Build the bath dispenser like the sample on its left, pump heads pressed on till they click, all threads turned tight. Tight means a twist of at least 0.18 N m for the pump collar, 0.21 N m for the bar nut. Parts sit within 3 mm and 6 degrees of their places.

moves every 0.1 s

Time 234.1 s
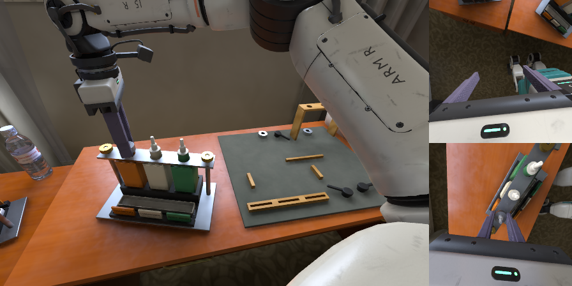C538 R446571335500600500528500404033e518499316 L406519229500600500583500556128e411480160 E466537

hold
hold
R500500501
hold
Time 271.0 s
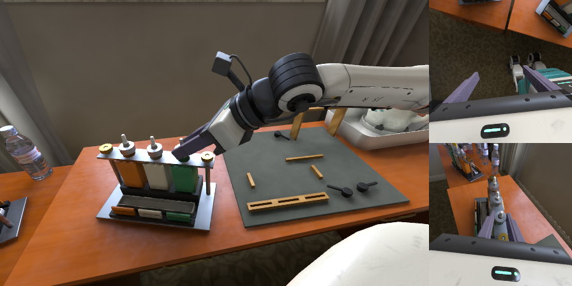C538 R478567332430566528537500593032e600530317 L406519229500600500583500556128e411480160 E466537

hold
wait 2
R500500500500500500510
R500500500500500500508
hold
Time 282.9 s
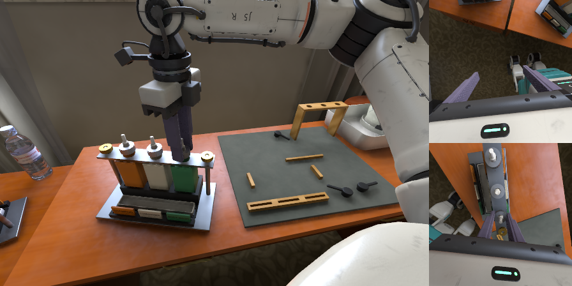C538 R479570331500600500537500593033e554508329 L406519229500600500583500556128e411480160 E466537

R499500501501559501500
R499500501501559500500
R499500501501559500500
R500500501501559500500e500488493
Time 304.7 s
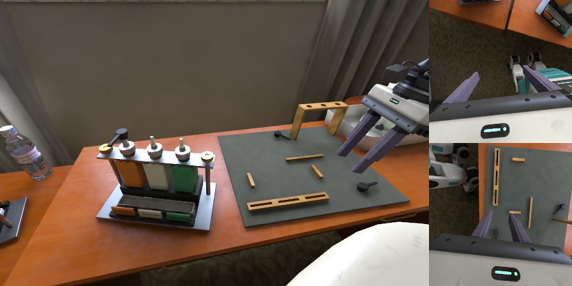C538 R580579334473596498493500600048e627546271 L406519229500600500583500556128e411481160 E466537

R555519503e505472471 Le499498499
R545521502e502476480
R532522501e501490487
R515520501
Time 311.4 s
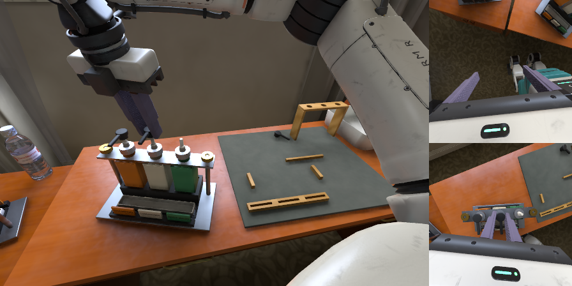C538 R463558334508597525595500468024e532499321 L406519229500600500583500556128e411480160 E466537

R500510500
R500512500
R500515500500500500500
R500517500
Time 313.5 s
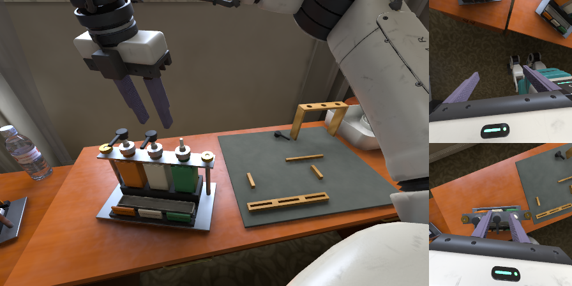C538 R468552338508596525595500469048e537498322 L406519229500600500583500556128e411480160 E466537

R542496531498493499500
R546502534496488498500
R547509535495482497500e542515508
R546513535494478496500e540517506
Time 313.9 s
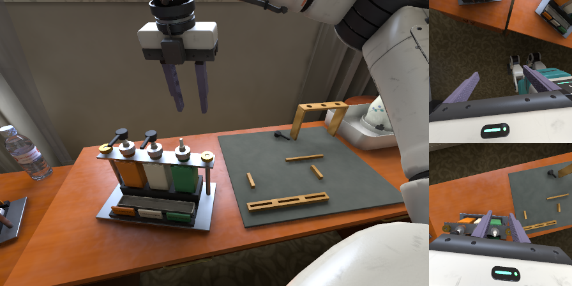C538 R484551350506597522598498482048e555503326 L406519229500600500583500556128e411481160 E466537

R545517533493477497500e537520505
R545520533493477497500e534521503
R545522533494476498500
R545521532494476499500
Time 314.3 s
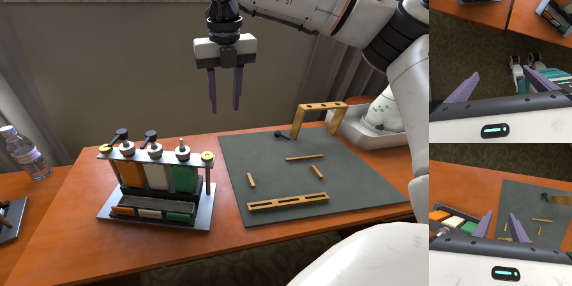C538 R507560367504599512597494522048e570512327 L406519229500600500583500556128e411480159 E466537

R546520532494476499500
R546520532495476499500
R545521531495477500500
R545522531495479500500
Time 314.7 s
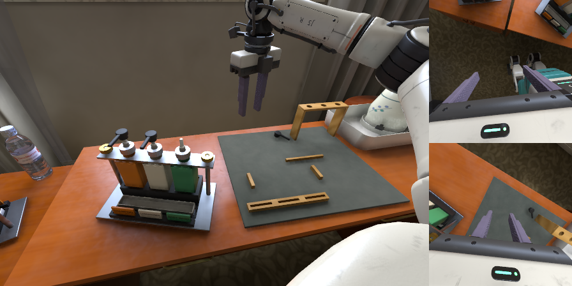C538 R524568379501600505586496551048e579520327 L406519229500600500583500556128e411480159 E466537

R546524530497484500500
R545526528499490500500
R544529527500495500500e506509499
R542530525
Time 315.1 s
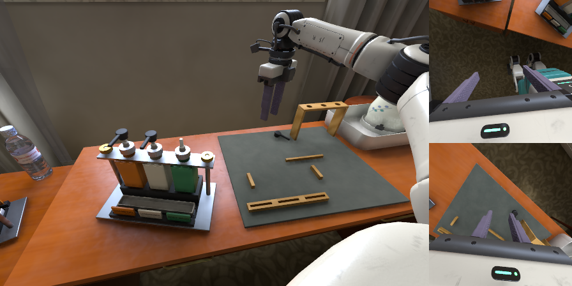C538 R547581393500600500574500568048e581525327 L406519229500600500583500556128e410481159 E466537

R536527521
R527523516
R515519509
R506515504
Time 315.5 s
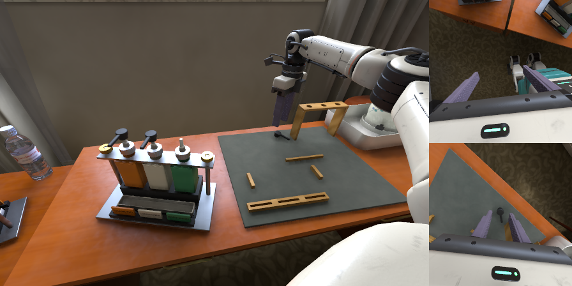C538 R559592400500600500573500568048e581529328 L406519229500600500583500556128e411480159 E466537

R502509501
hold
hold
hold
hold
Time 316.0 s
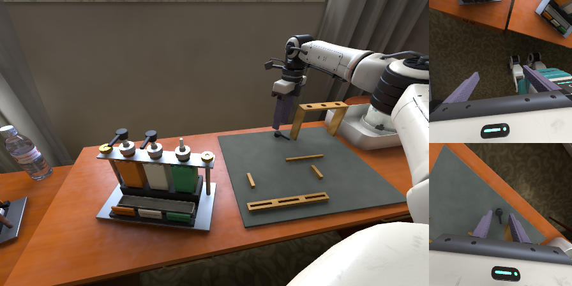C538 R559594400500600501574499568048e582530328 L406519229500600500583500556128e411480160 E466537

R500508498500497500500
R500517496500494501500
R500521496500494501500
R500520497500496500500
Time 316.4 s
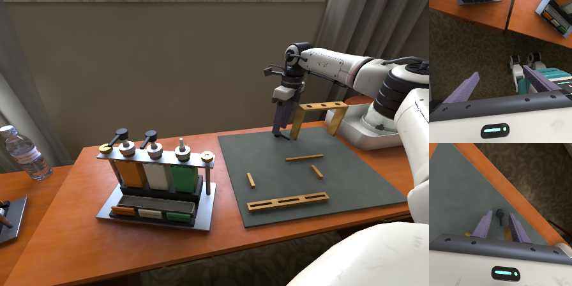C538 R559600399499600501569500572048e584532327 L406519229500600500583500556128e411480160 E466537

R500517499
R500513500
R500507500
R500502500500500500460
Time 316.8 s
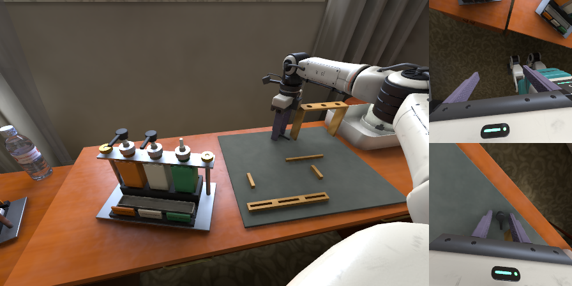C538 R559606399500600500568500573048e584534327 L406519229500600500583500556128e411480160 E466537

R500500500500500500460
R500500500500500500460
hold
hold
R500499500500500500467
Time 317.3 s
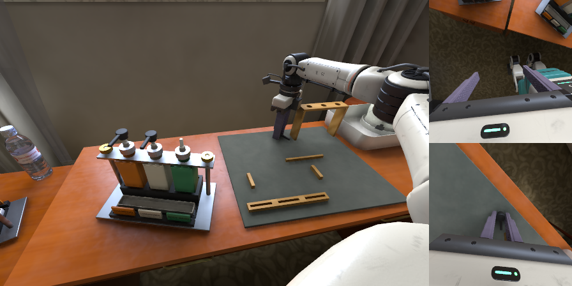C538 R559606399500600501568500573024e584534327 L406519229500600500583500556128e411480160 E466537

hold
hold
R500499500
R500492500
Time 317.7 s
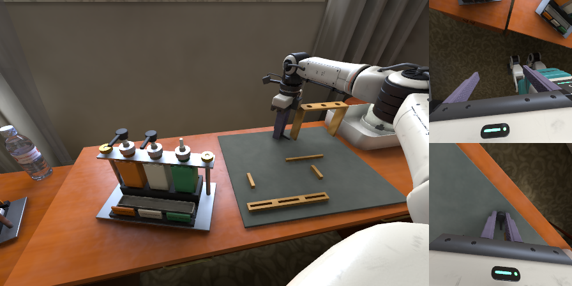C538 R559605399500600500568500573024e584534327 L406519229500600500583500556128e411480160 E466537

R499484499
R493477497
R485473494
R472468489
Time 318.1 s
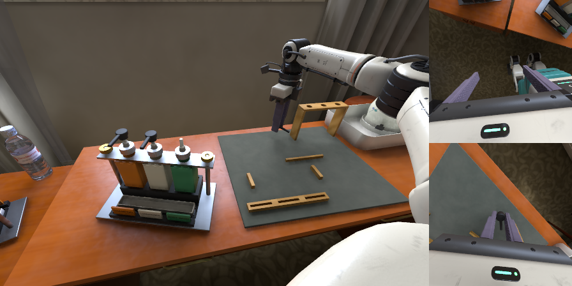C538 R556596397500600501568500573024e584531327 L406519229500600500583500556128e411480160 E466537

R461465483
R457466478e493484501
R457469474e493484500
R457473470e494488500
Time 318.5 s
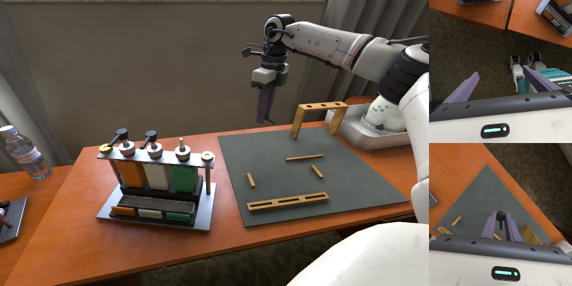C538 R536580387500600501568499573024e582524327 L406519229500600500583500556128e411480160 E466537

R458475466e493490501
R459476463e493488500
R459477462499501501500
R460477462499509501500
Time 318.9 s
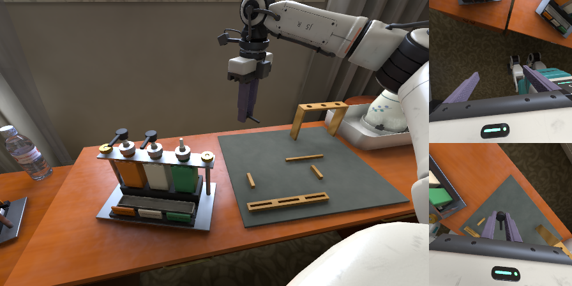C538 R518569371500600501570499572024e579520327 L406519229500600500583500556128e411480160 E466537

R460476463499518500500
R460476462499528500500
R459476462499536501500e478479499
R460478462499540501500e476476497
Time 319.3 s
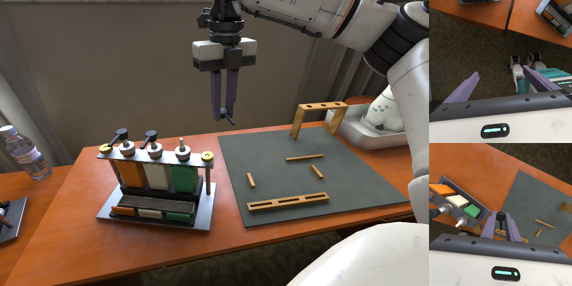C538 R503560356500600501591500541024e570512328 L406519229500600500583500556128e411480160 E466537

R460479462499540500500
R460482461499533500500
R462487461500525501500
R470494466500514501500
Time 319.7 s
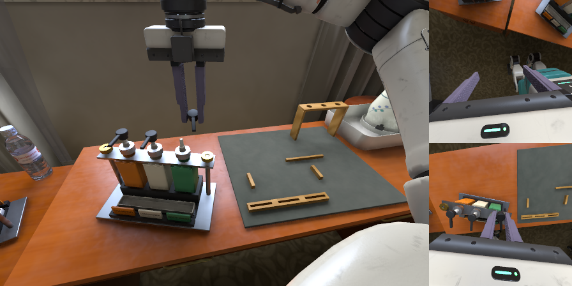C538 R484552337500600501600500491024e558503326 L406519229500600500583500556128e411480160 E466537

R478501474
R488509485
R495512493
R499508499
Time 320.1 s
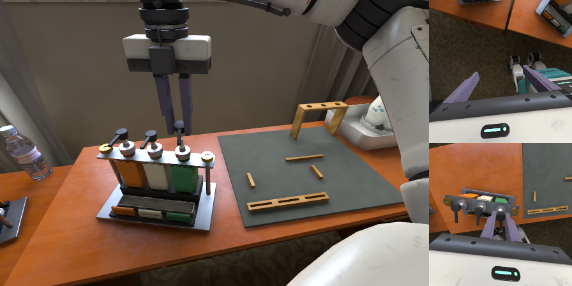C538 R479555331500600500599500489024e553502326 L406519229500600500583500556128e411480160 E466537

R500503500
hold
hold
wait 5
R500501499492507501500
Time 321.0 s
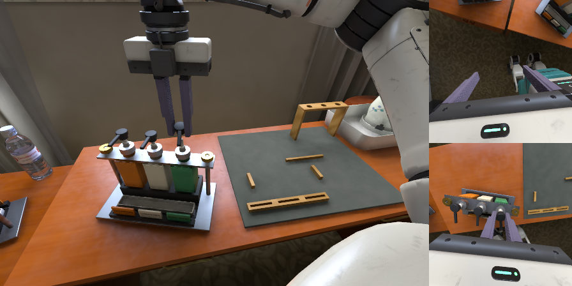C538 R479556331499600499599501488024e553502326 L406519229500600500583500556128e411480160 E466537

R500502498485513503500
R500502498483514503500
R499501498485513502500
R499500499491508501500
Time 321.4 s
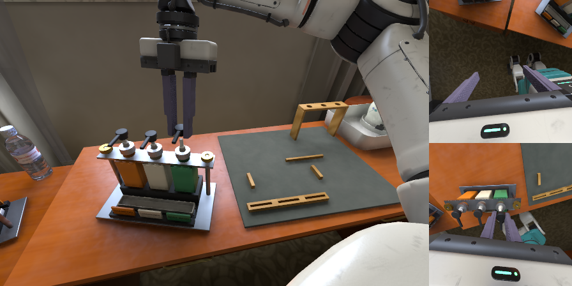C538 R479556330494597478595499470024e555507328 L406519229500600500583500556128e411480160 E466537

hold
hold
hold
hold
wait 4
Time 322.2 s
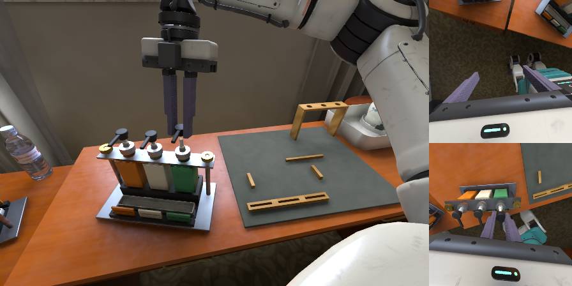C538 R479556330493597476595499468024e555508328 L406519229500600500583500556128e411480160 E466537

R499505498500499500500
R498509497500497501500
R499511498
R500510500
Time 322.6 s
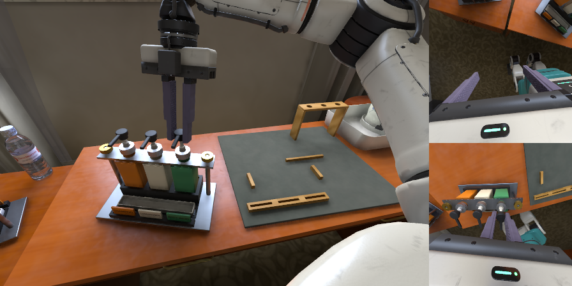C538 R479559329493597476596500470024e555509329 L406519229500600500583500556128e411480160 E466537

R500510501
R500514500
R500518500
R500520500
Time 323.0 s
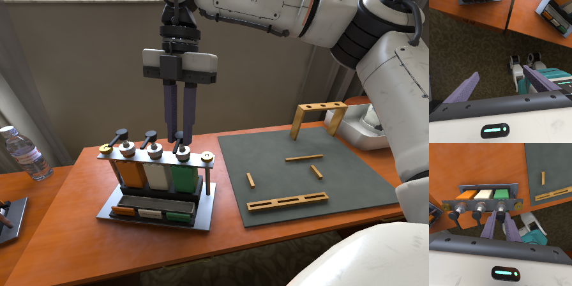C538 R479561330492597477595501470024e556510330 L406519229500600500583500556128e410481160 E466537

R500520500
R500518500
hold
hold
R500509500
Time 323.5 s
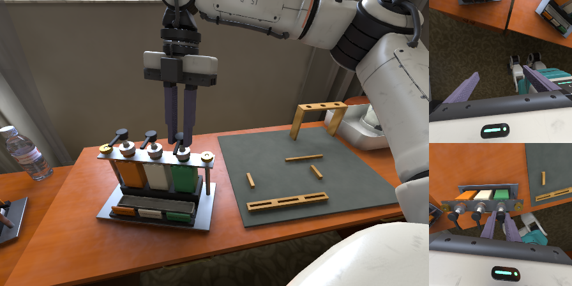C538 R479562330492597476595501470024e556510330 L406519229500600500583500556128e410481160 E466537

R500502500500500498518
R500501500
hold
hold
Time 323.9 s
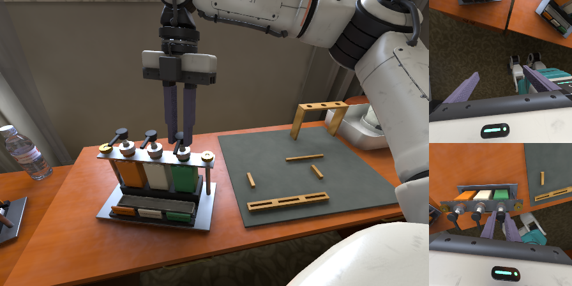C538 R479561329493597476596499470030e555510329 L406519229500600500583500556128e411480160 E466537

hold
hold
R500499500
R500496501e500495498
R500492502
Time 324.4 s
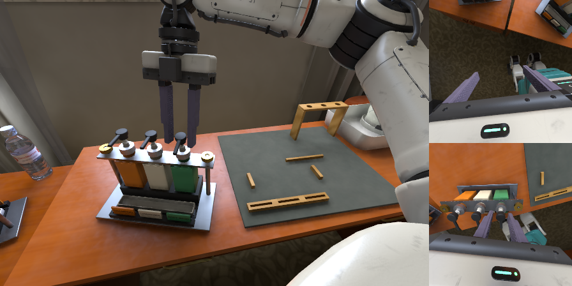C538 R479561329493597476595499470042e555509329 L406519229500600500583500556128e411480160 E466537

R500491502
R501491502502500500500
R501491503513500496500
R502492503523500493460
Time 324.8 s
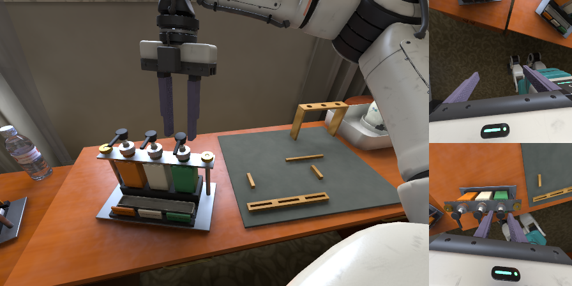C538 R479557331495599484595500470042e554505327 L406519229500600500583500556128e410480159 E466537

R501494501518500495460
R501498500507500498460
R501501501501500500460
hold
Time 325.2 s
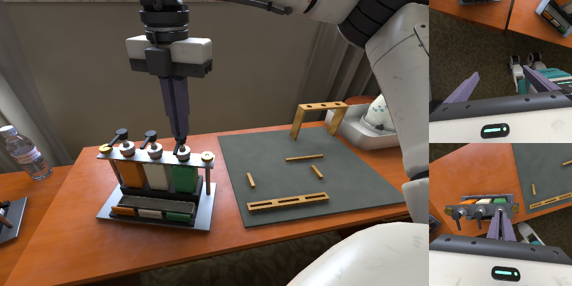C538 R480556331500600500595500470000e554501325 L406519229500600500583500556128e411480159 E466537

hold
hold
R500503500
R500505500
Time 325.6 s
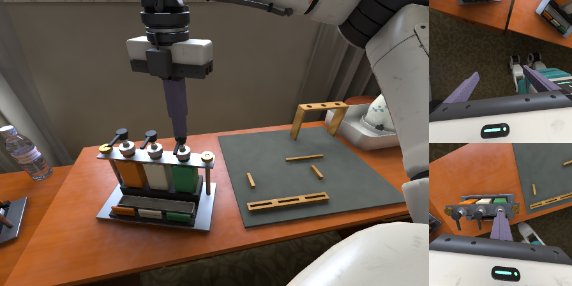C538 R480556331500600500595500470000e554501325 L406519229500600500583500556128e411480160 E466537

R500506500
R500507500
R500508500
R500510499
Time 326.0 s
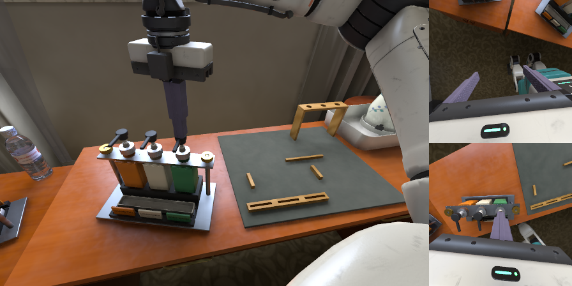C538 R480557332499600501595501470000e554502326 L406519229500600500583500556128e410481160 E466537

R500511498
R500513498
hold
hold
R500507498
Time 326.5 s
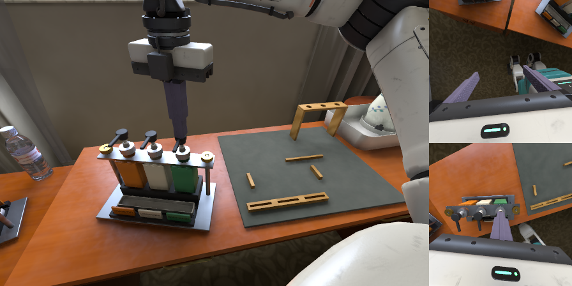C538 R479557332499600502595502470000e554502326 L406519229500600500583500556128e410481160 E466537

R500500498
R500493498
R500483498
R500471499
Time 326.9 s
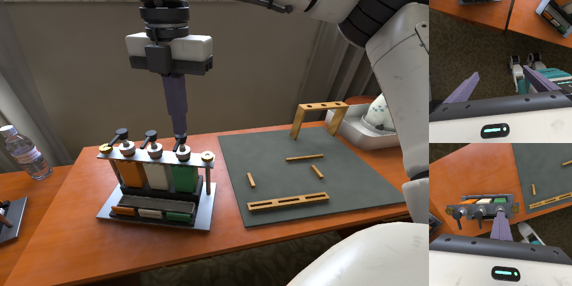C538 R480553331500600500595500470000e553501325 L406519229500600500583500556128e411480160 E466537

R502464498500500500540
R507467492500500500540
R515474484500500499540
R526482474500500499540e523490491
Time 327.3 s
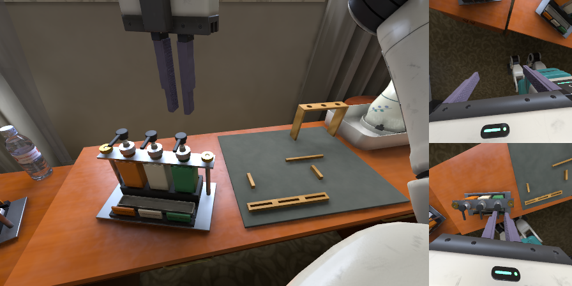C538 R483540327500600500595500470032e554496322 L406519229500600500583500556128e411480160 E466537

R534489466500500500540
R536492463499500500539
R533493465
R525495473
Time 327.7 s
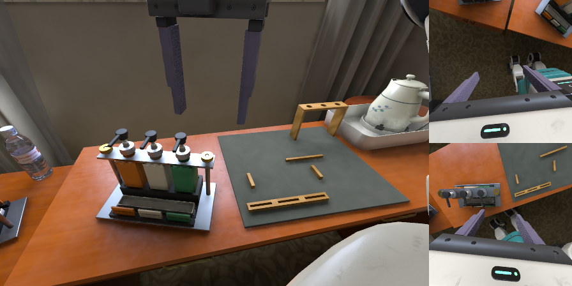C538 R497535312499600500595501470089e568494318 L406519229500600500583500556128e410480160 E466537

R517497482
R509499491
hold
hold
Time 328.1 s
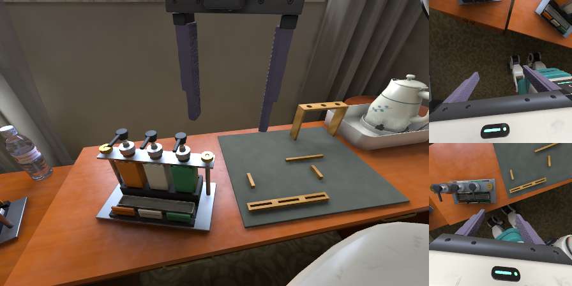C538 R502535308500600500595500470089e572494317 L406519229500600500583500556128e411480160 E466537

R499500500500500500500
hold
hold
hold
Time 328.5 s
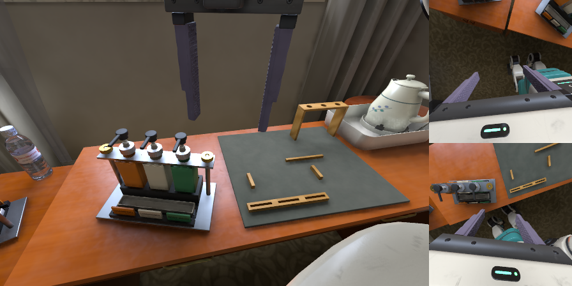C538 R502534308500600500595500470089e572494317 L406519229500600500583500556128e411480160 E466537

hold
hold
hold
hold
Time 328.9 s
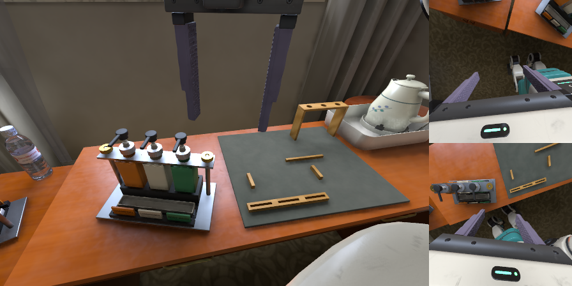C538 R502534308500600500595500470089e572494317 L406519229500600500583500556128e411480160 E466537

done
